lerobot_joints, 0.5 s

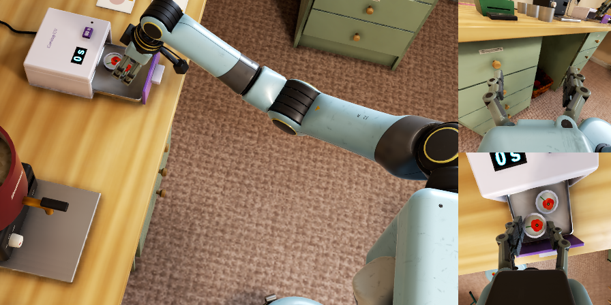R joints 50 27 58 21 -86 -4, 657 -501 842, 34 -5 -94, -18 -98 -1, 45. L joints -22 35 92 -36 38 -114, 403 313 728, 79 -59 -14, -58 -81 9, 104. Torso joints 380. Camera 412 277 1997, -2 -48 -88, -97 -19 12
{"right_j1.pos": 50.3, "right_j2.pos": 27.4, "right_j3.pos": 57.8, "right_j4.pos": 21.3, "right_j5.pos": -86.3, "right_j6.pos": -4.3, "right_grip.pos": 43, "left_j1.pos": -21.8, "left_j2.pos": 34.8, "left_j3.pos": 91.6, "left_j4.pos": -36.4, "left_j5.pos": 37.7, "left_j6.pos": -114.3, "left_grip.pos": 100, "t1.pos": 380.5}

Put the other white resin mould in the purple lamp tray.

{"right_j1.pos": 49.9, "right_j2.pos": 27.9, "right_j3.pos": 57.4, "right_j4.pos": 21.7, "right_j5.pos": -85.5, "right_j6.pos": -4.6, "right_grip.pos": 39, "left_j1.pos": -21.8, "left_j2.pos": 34.8, "left_j3.pos": 91.7, "left_j4.pos": -36.4, "left_j5.pos": 37.6, "left_j6.pos": -114.2, "left_grip.pos": 100, "t1.pos": 380.5}
